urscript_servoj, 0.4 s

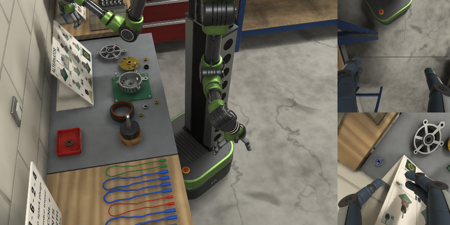R joints 57 12 116 -10 -90 -167, 321 -627 213, 0 1 -100, -28 96 2, 47, tips 0 -33 145, 12 32 146, -12 32 147. L joints 51 -14 124 -42 -106 -101, 199 480 101, 0 0 -100, -81 59 0, 126, tips 0 75 145, 12 -74 147, -12 -74 147. Torso joints 676. Base. Camera 976 1045 1439, -40 -51 -76, -77 64 -3
servoj([0.9963, 0.2034, 2.0266, -0.1817, -1.5673, -2.9120]) # right
rq_move(159) # right
set_thumb([0.000, -0.033, 0.145]) # right
set_index([0.012, 0.032, 0.146]) # right
set_middle([-0.012, 0.032, 0.147]) # right
servoj([0.8979, -0.2489, 2.1613, -0.7304, -1.8579, -1.7634]) # left
rq_move(0) # left
set_thumb([0.000, 0.075, 0.145]) # left
set_index([0.012, -0.074, 0.147]) # left
set_middle([-0.012, -0.074, 0.147]) # left
set_torso([0.676])
set_base([0.000, 0.000, 0.0000])

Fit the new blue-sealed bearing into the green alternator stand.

servoj([1.0662, 0.2858, 1.7151, -0.1564, -1.3277, -2.9183]) # right
set_index([0.012, 0.031, 0.146]) # right
set_middle([-0.012, 0.031, 0.147]) # right
set_base([0.000, 0.000, -0.0001])
